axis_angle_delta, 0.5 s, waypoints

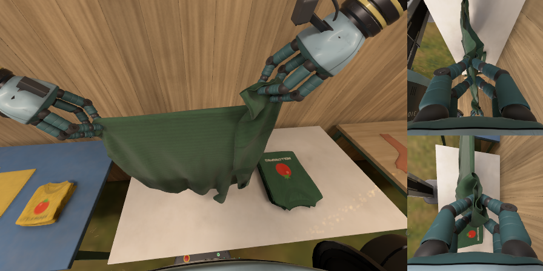R 378 -168 688, 23 45 -86, 97 -1 26, 0, tips 19 -1 131, 19 11 132, -19 8 132, -19 -8 132. L 388 236 612, 13 -53 -84, 98 -4 18, 0, tips 19 0 130, 19 -12 133, -19 -7 132, -19 5 131. Base. Head -5 48. Camera 131 -7 838, 67 -6 -74, -9 -100 0

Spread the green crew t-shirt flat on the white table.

right position: 0.2 -1.0 -1.6; rotation: -0.11 0.12 -0.99 3.1; gripper: 0.0; thumb: 0.0 3.0 -2.2; index: 0.0 -4.5 -3.6; middle: 0.0 -4.3 -3.7; ring: 0.0 4.3 -3.7
left position: -0.9 -0.3 5.9; rotation: 0.56 -0.42 0.71 9.4; thumb: -0.1 -2.7 -2.0; index: 0.0 4.7 -3.8; middle: 0.0 4.2 -3.7; ring: 0.0 -4.0 -3.5
base: 0.0 0.0 0.0
